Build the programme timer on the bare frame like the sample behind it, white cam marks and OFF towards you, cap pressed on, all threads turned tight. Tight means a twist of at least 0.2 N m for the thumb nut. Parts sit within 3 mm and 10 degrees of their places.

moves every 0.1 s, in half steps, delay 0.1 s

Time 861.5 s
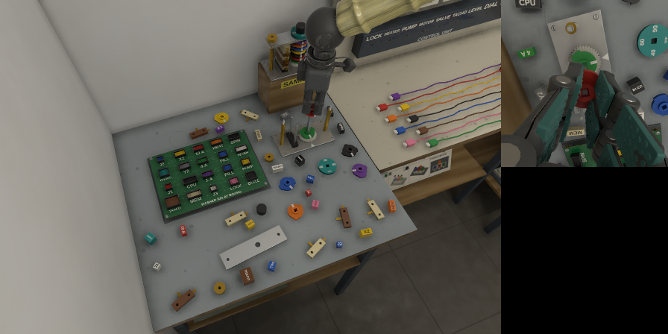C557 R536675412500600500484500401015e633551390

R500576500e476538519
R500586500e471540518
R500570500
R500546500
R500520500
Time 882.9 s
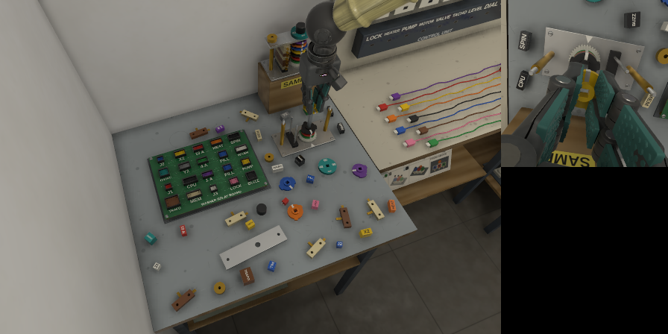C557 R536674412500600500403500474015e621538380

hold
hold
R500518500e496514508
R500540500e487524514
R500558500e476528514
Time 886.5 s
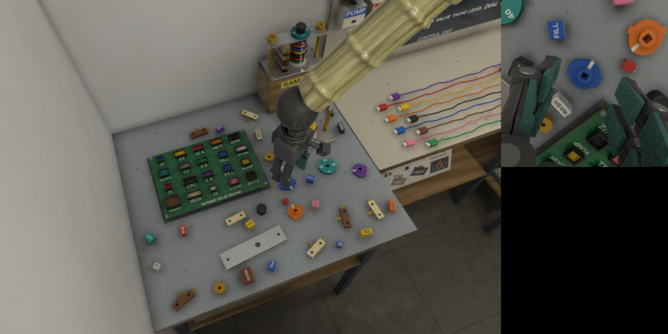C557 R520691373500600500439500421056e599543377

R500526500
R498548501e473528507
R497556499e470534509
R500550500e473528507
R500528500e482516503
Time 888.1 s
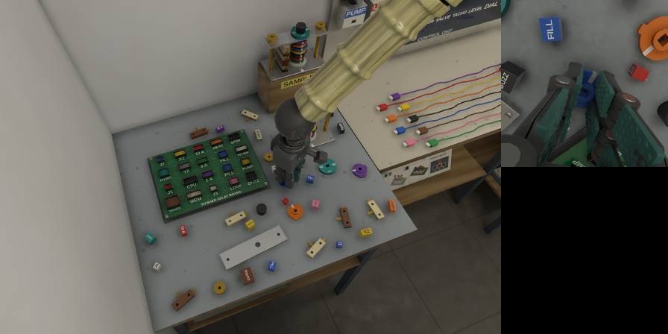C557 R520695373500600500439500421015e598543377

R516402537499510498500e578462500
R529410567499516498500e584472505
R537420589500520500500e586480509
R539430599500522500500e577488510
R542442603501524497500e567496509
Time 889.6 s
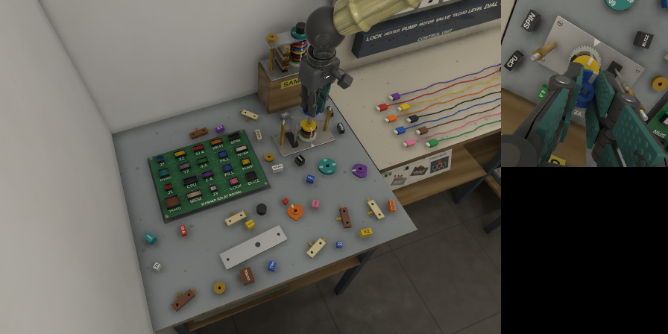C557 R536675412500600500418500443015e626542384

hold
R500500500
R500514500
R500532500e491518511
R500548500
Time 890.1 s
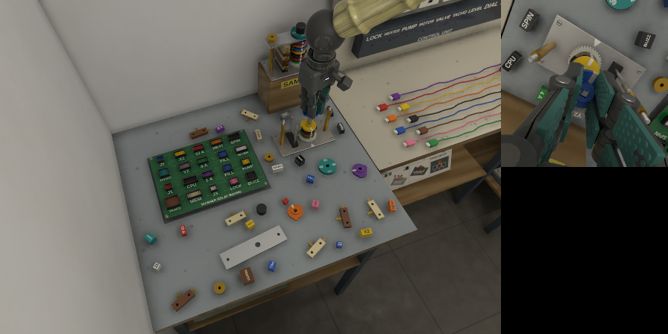C557 R536678412500600500417500443015e624544384

R500554500
R500542500
R500526500
R500512500
hold
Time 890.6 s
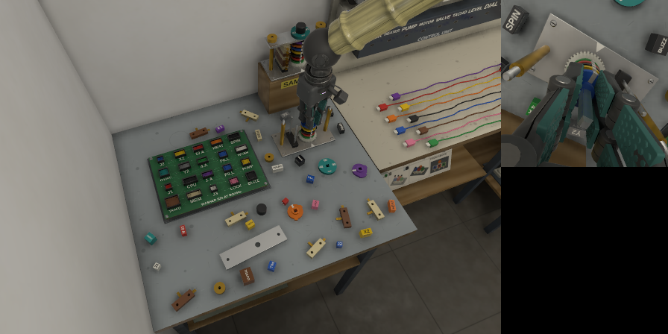C557 R536688412500600500418500443015e620548387

hold
R500500500500500500511
hold
hold
hold
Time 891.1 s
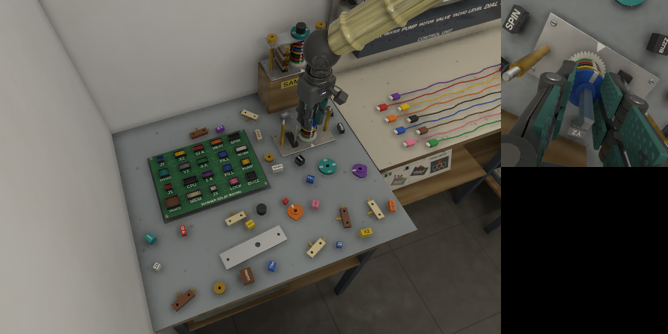C557 R536688413500600500418500443026e620548387

hold
hold
R499478498
R499454498500500500530e523480491
R499430498e533472487
R500422493e529466482
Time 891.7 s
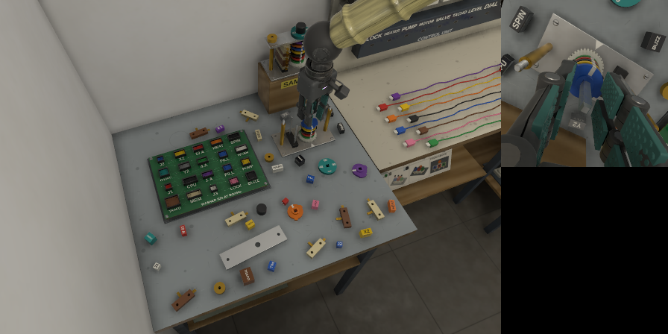C557 R536676412500600500418500443056e625544385

R493442468e511464478
R487472439499496498500e494470477
R480502412499494498500e472474478
R476520395500494500500e455476477
R477534389500494500500e444482475
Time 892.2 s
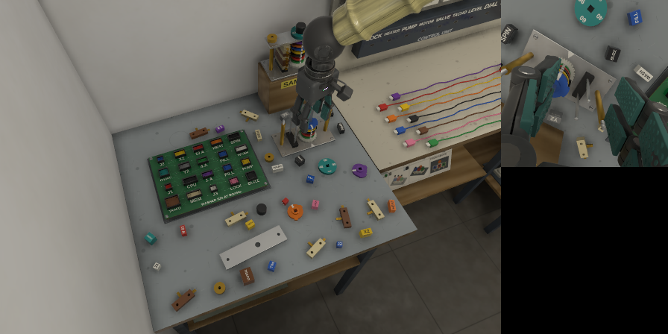C557 R532674391500600500420500440056e621536378

R478540391500492500500e437488476
R477542392500492500500e429490474
R478542394498494501500e424492470
R479546395498494501500e418496466
R479544403500494500500e418500466
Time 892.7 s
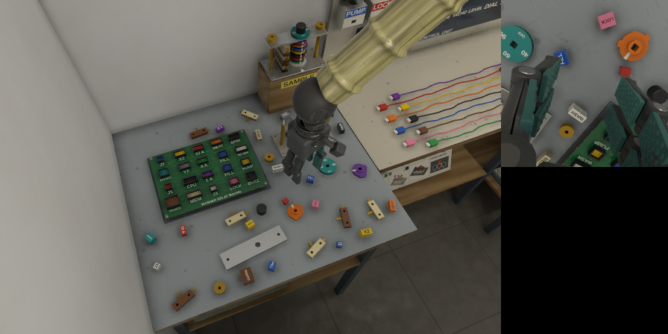C557 R527685365500600501424500435056e600533369

R484534424500494500500e434502471
R489522449e456502479
R497512475e482504491
R500504493e497502499
Re502502503
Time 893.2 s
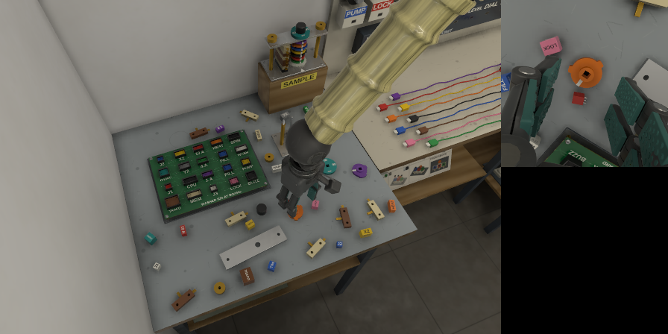C557 R524691352500600501425500434056e589533364

hold
R500498500499500498471
hold
R500500500
hold
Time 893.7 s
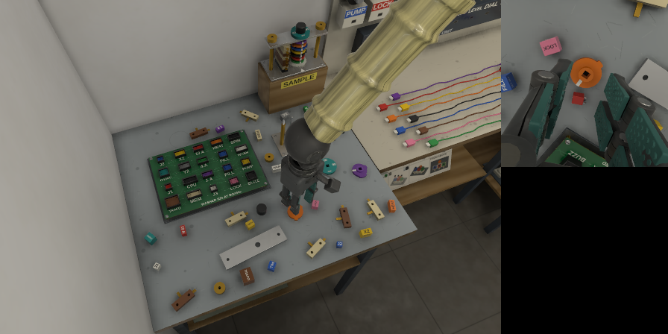C557 R524691352501600500425501434027e589533365

R500504500
R499524498
R501548497
R499556498
R499550498
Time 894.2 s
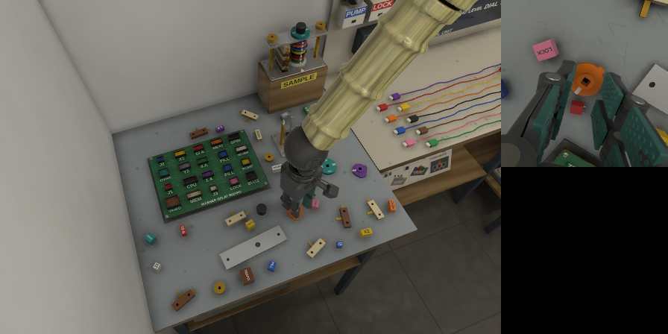C557 R524699352501600500425501434027e582538364

R502528499
R502508499
R500500500501500502490
R500502500500500500482
hold
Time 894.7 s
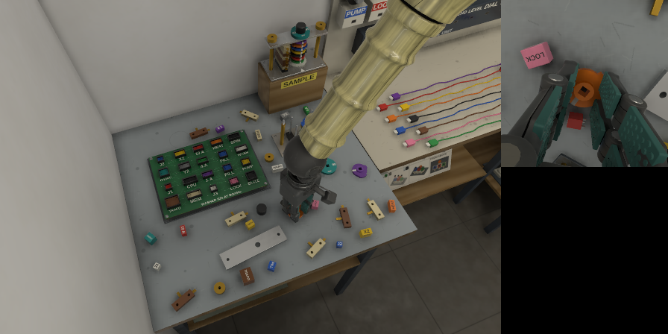C557 R524703352501600500425500434015e579539363

hold
hold
hold
R499476498
R500450500e543474507
R501430502500496500500e561468511
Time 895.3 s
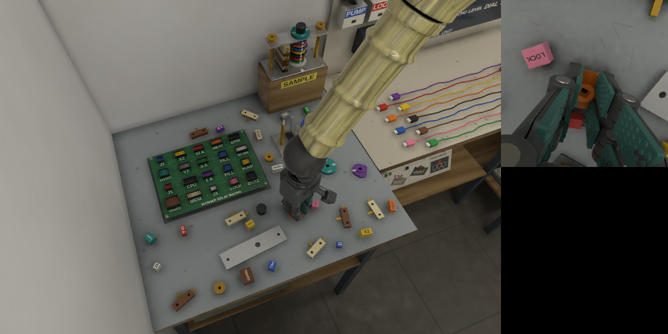C557 R524699352501600500425501434015e583537364

R501426509498486501500e572472516
R504436527498462501500e584492537
R509450545500436500500e595516556
R511460555500422500500e594530562
R511468558500420500500e585536556
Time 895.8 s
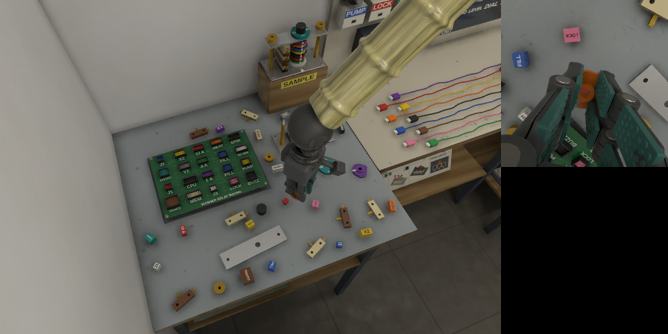C557 R525682359500600500454500411015e606536375

R511472558500418500500e576540550
R511476555500416500500e571540543
R511478555500416500500e565540538
R513480557500418500500e557540533
R511482558500418500500e554538529
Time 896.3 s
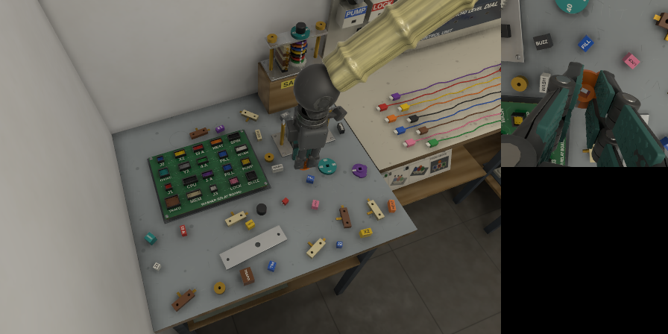C557 R529675377500600500538500408015e626547387

R510484556500416500500e549538525
R510484556500416500500e545538523
R511484555500418500500e541534520
R511488555500416500500e537534518
R510488556501416502500e536534517
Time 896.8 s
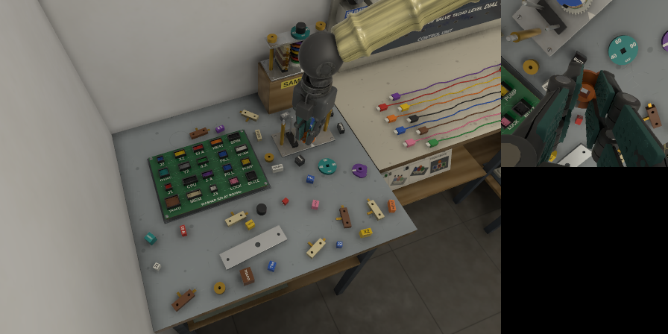C557 R532671391500600499589499455015e638558393

R511490555501416502500e532534514
R511492555500416500500e526532513
R510494556500418500500e524532513
R510500554500420500500e520530511
R510506542500436500500e514526510
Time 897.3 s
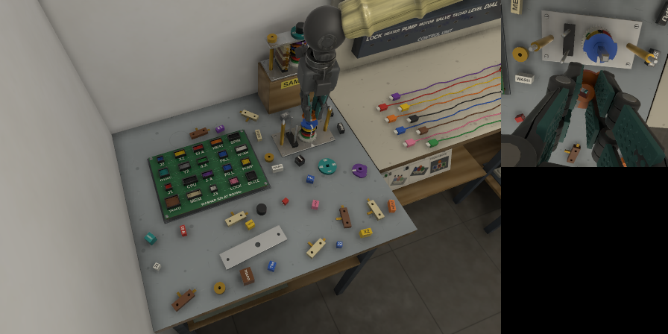C557 R535669407500600500595500532015e646567397

R507512527500456500500
R502508513501478502500
hold
hold
hold
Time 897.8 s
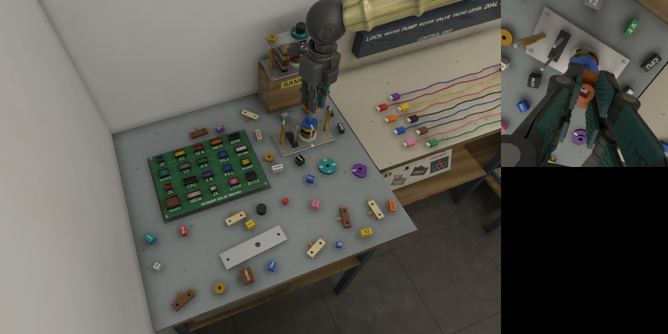C557 R536670413500600500582500557015e647569398

hold
hold
R501504497500502500500
R501508497500504500500
R499516498
R499520498
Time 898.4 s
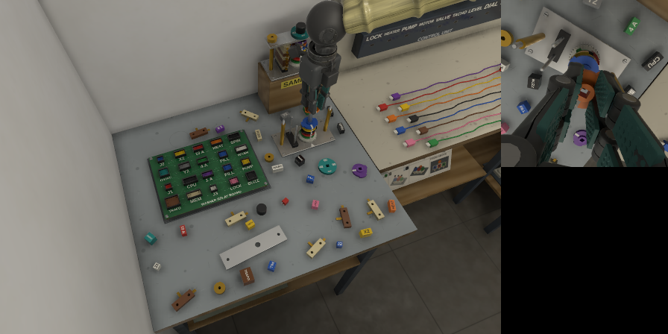C557 R536673412500600500583500556015e647570398

R499514498
R500504500
hold
hold
R500524500
R500546500
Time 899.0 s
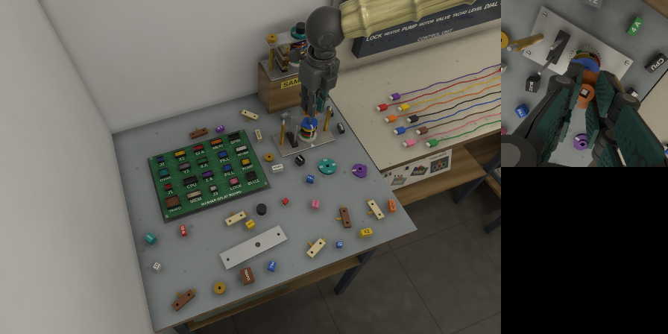C557 R536676412500600500583500556015e645571398

R500552500e487520506
R500540500e490522507
R499520498
R499504498
hold
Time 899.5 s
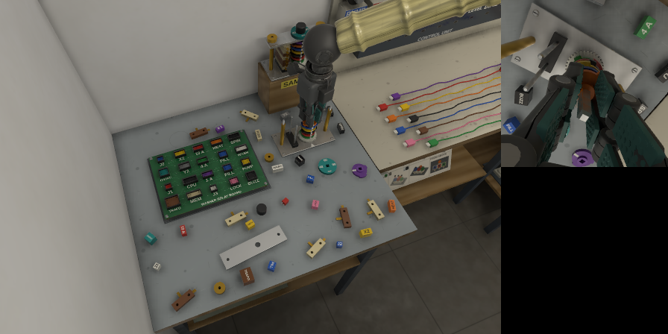C557 R536685412500600500583500556015e643575400

hold
R500500500500500500511
hold
hold
hold
hold
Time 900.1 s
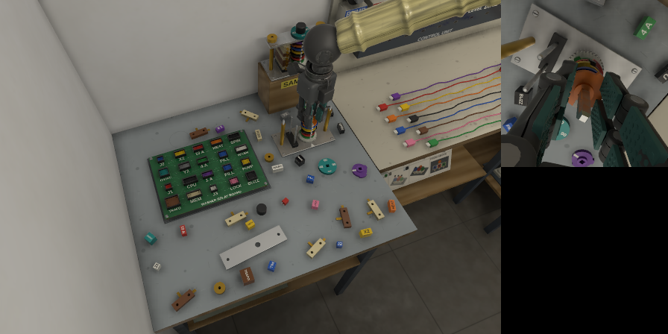C557 R536685413500600500583500556026e644575400

hold
R499474498
R501446497500502500530
R504430495500506500500
R512432489501516497500e524472489
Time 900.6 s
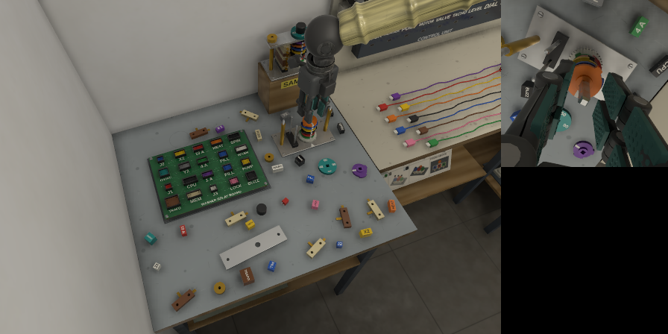C557 R537675412500600500584500554052e646570398

R526456475501544497500e534476489
R543486460500570500500e543478488
R553506454500584500500e545482488
R557518449500588500500e544488489
R554526448500588500500e539492490
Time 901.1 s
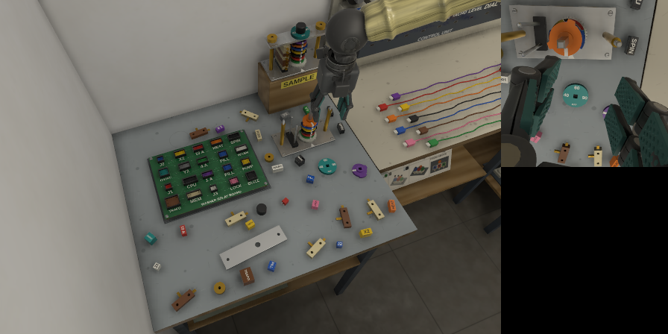C557 R549672402499600500600501493056e658565395

R554530451499588498500e535492491
R555534453499586498500e530496491
R555540450501588497500e533502494
R555544450501588497500
R551548455500582500500
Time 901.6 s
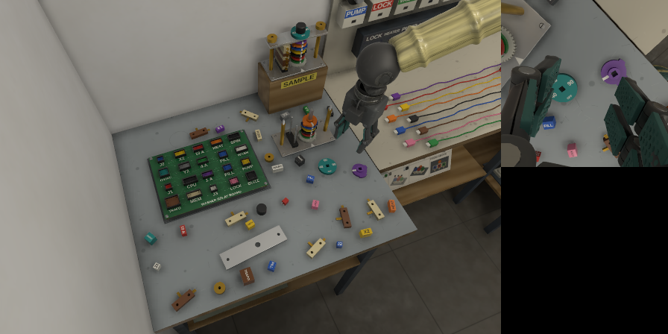C557 R564682388500600500561500421056e667564393

R538546467500562500500
R524538479499538498500e503512505
R509520489499518498500
R502506496
hold
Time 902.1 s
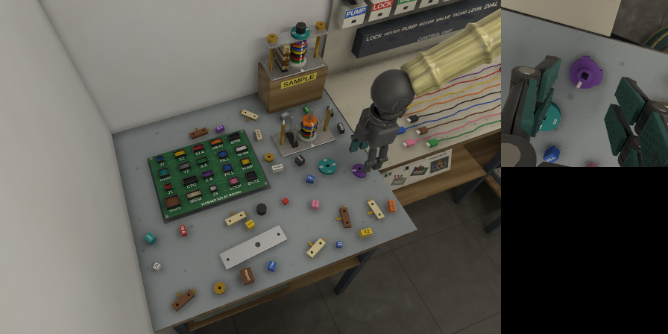C557 R570691383500600500532500405056e669566393

hold
R497524499500500500471
R497550499
R500558500e473524514
R500550500e479524512
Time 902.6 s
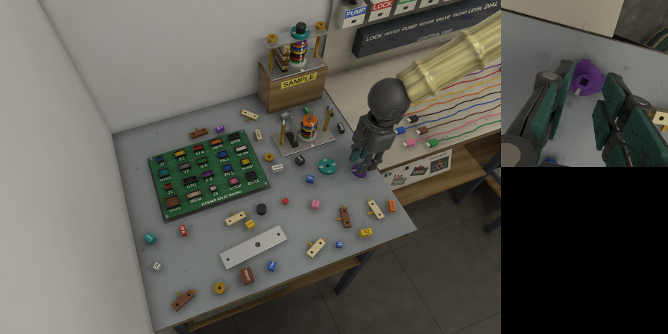C557 R570699383501600500532499405027e664569395

R501528497e488514508
hold
R499500498
hold
R500500500500500500482
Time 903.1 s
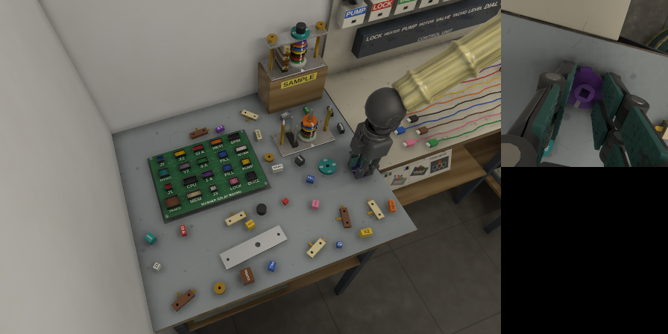C557 R570703383500600500532500405027e663570396

hold
hold
hold
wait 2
R499474498
R499448498
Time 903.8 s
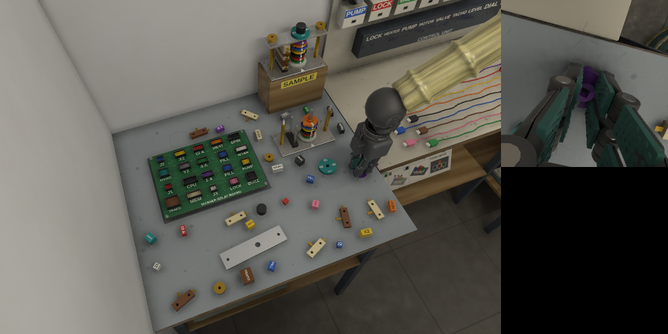C557 R570702383500600500532500405015e664570396

R497426499500498500500e534474482
R493416505500490500500e535474481
R478418520500466500500e517476486
R461426534499442498500e495480493
R449438542499424498500e478488500
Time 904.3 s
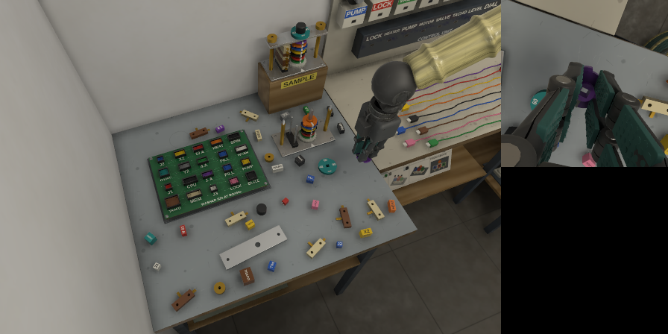C557 R565680387500600500554500416015e669563392

R444446546500418500500e472494505
R445454547501416502500e470498506
R445460547501414502500e466502507
R445464547500414500500e465506509
R446468545500416500500e461508510
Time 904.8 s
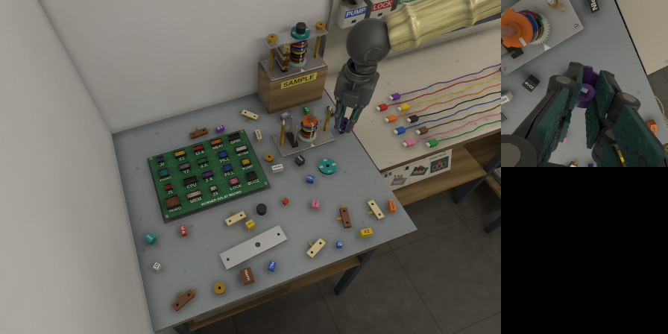C557 R550667400501600500598499481015e660563394

R444472546499414503500e461508510
R447478546499416503500e459512511
R455494541500428500500e462516512
R463512531501442502500e464520511
R478536518501466502500e475522510
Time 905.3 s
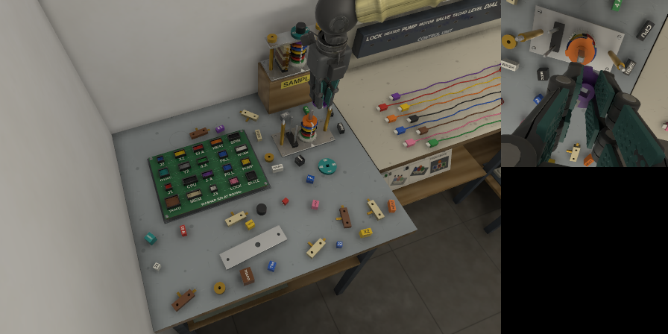C557 R537664412501600499587500550015e649566396

R493550505e485524510
R502546499501498502500
R502532499
R501516497
hold
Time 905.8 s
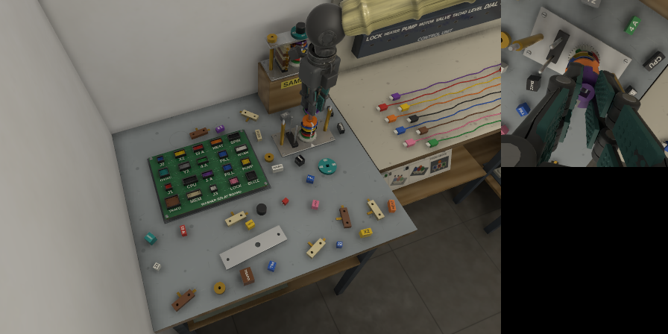C557 R536674412500600500584500555015e646571398

hold
hold
R500516500
R500534500
R500538500
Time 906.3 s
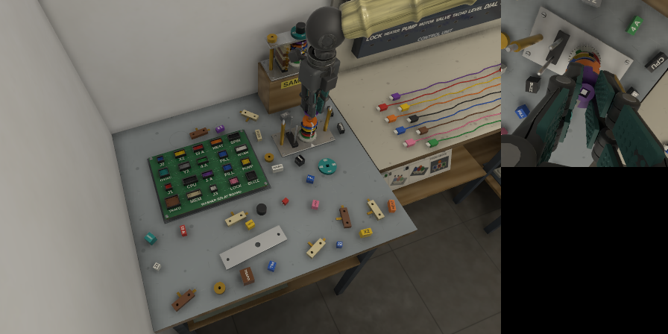C557 R536678412500600500584500555015e645572399

R500528500
R500516500
hold
hold
hold
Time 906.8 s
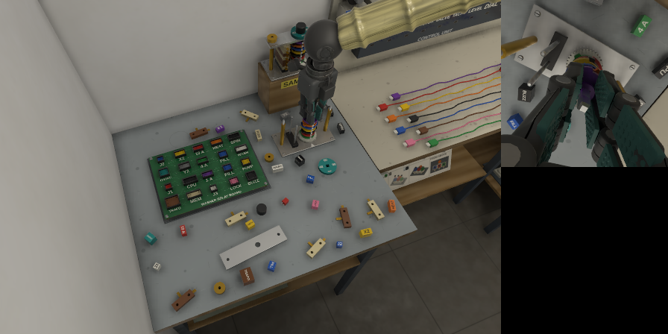C557 R536682412500600500584500555015e644573399

R500498500500500500511
hold
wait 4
R499500498
hold
hold
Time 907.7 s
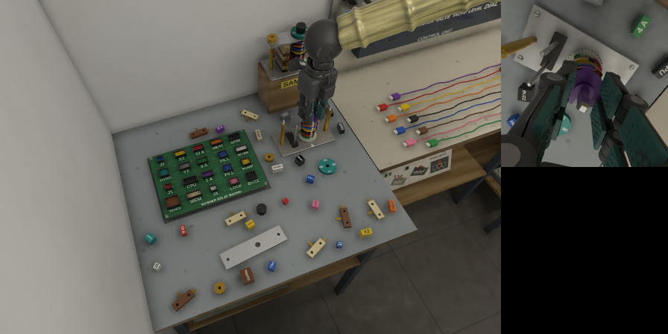C557 R536682412500600500584500555026e644573399

R498498497
hold
hold
R500500500
R500496500
R500476500e506496498
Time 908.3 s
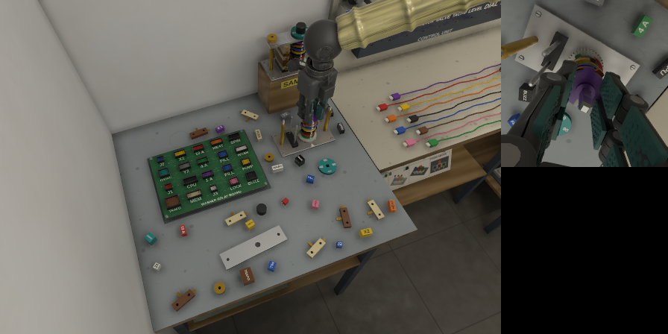C557 R536682412500600500584500555026e644573399

R499454496500500500540e511488495
R499446484500498500540e512480492
R499450467500498500540e510476490
R497472432502494499532e504478492
R497498400501490497500e494484495
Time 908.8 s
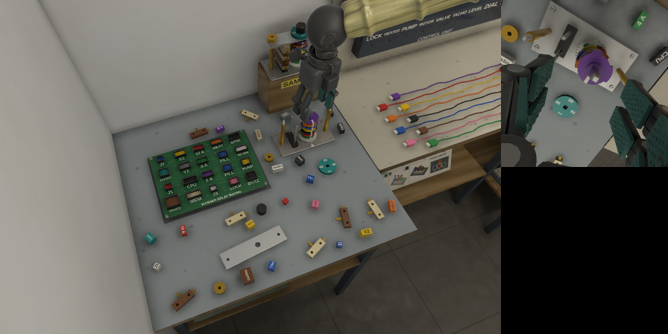C557 R536670404500600500582500557076e647568397

R496514386499490498500
R496522381498490501500
R497528380498490501500e469488497
R499530382499488498500e458494500
R497534383499488498500e448496499
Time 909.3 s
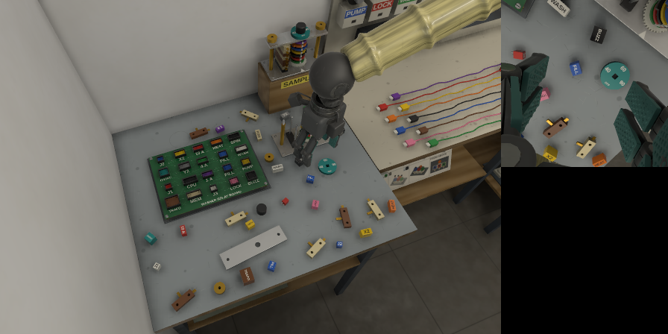C557 R536677372500600501576499565076e639564396

R495536384498490501500e442496497
R495536384498490501500e432496493
R498536385498490501500e426498491
R498538387499490498500e418504491
R497536393499490498500e414506489
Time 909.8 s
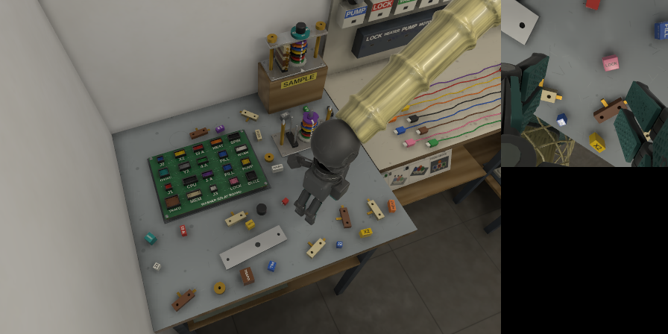C557 R535687341501600501569499572076e619563394

R496528417498492501500e432508489
R499518445498494501500e455506492
R501508473
hold
R499500498
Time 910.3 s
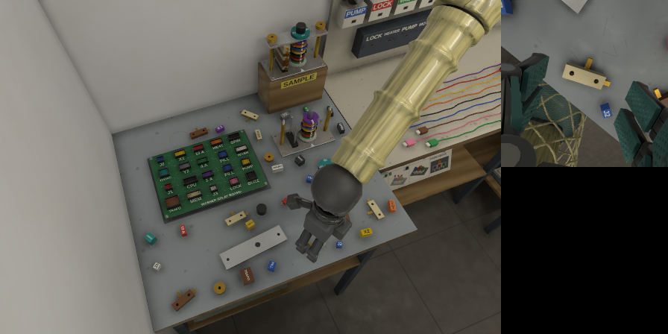C557 R535691327500600500566500575076e608564391

hold
R500500500500500500485
hold
hold
hold
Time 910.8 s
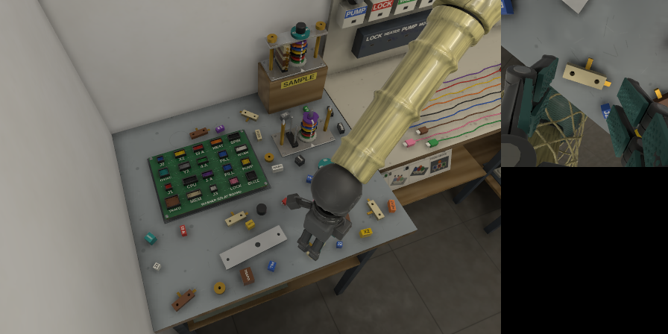C557 R535692327500600500566500575061e608564391

R499502498
R500512500500506500500
R502526499500510500500
R502542499e482528505
R500550500e478534508
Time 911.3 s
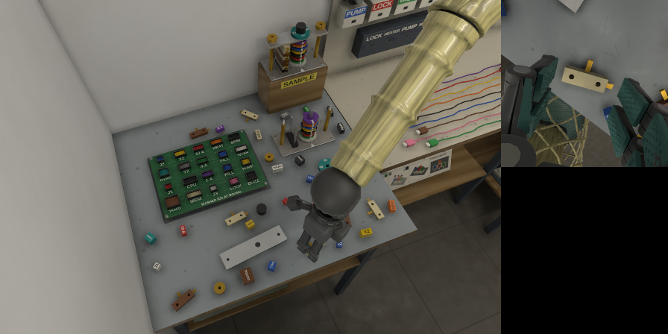C557 R535697327500600500569500572061e605567392

R500542500e482530505
R500528500
R502514499
hold
R499500498
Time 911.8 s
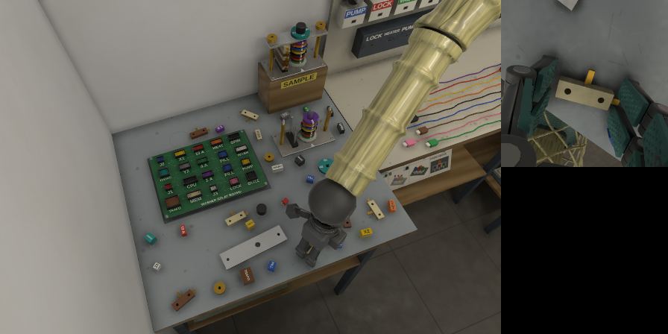C557 R535704327500600500569500572061e602572393

R499500498500500500483
R500500500
hold
hold
hold
hold
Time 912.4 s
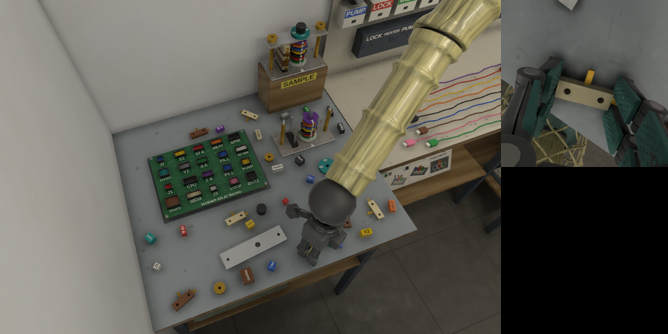C557 R535704327500600500569500572051e602572393

R499474498500500500490
R500446500e525466495
R499426503500504500500e538456495
R498420511500510500500e547454494
R493428543500530500500e559464498
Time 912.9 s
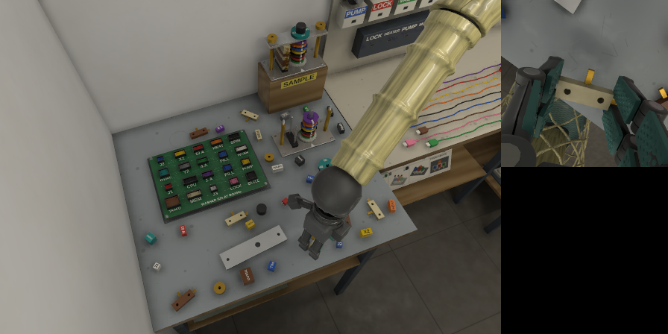C557 R535689328500600500572500570051e610563392

R490442577499554498500e571476504
R488452603499572498500e572484506
R487462616500582500500e566490503
R485470620502586499500e553492502
R484472621502588499500e540494502
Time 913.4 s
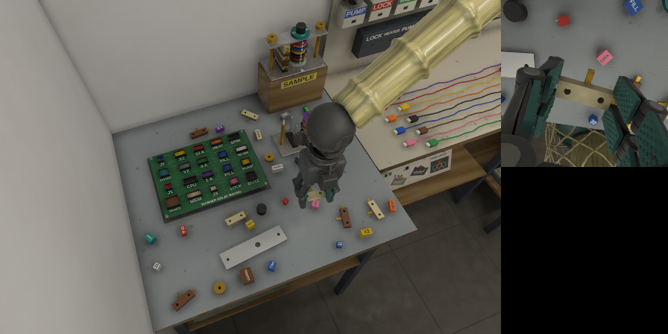C557 R531676359500600498600500500051e629559393

R486478621502586499500e532496500
R486484621502586499500e522496500
R485488622502586499500e510498500
R485494620501586502500e502498499
R486504617503584501500e493502500
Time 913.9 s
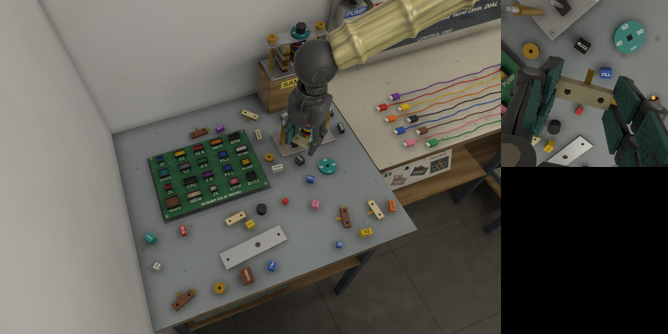C557 R527672393499600498567499426051e634559393

R486512607503576501500e482508503
R489522576503554501500e481510504
R493528543503532501500
R498518518502514499500
R499506503500504500500
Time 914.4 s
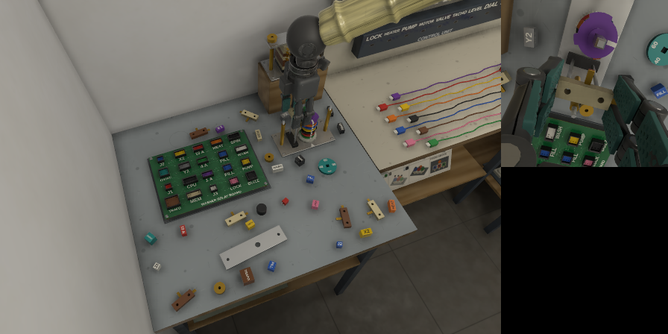C557 R525677408498600499536500407051e630561394

hold
hold
R499506498502500499500
R498516497502500496500
R498522497
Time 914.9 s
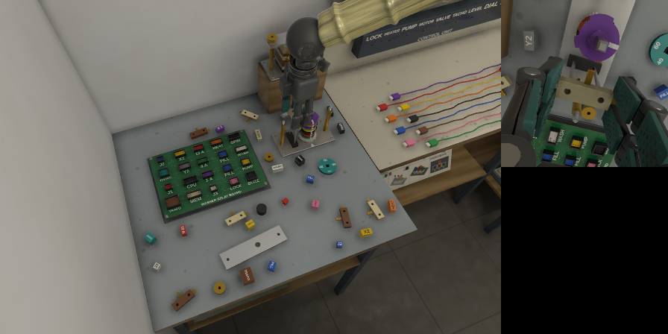C557 R525679408499600500536500407051e628561394

R499522498
R500514500
hold
R500504500
hold
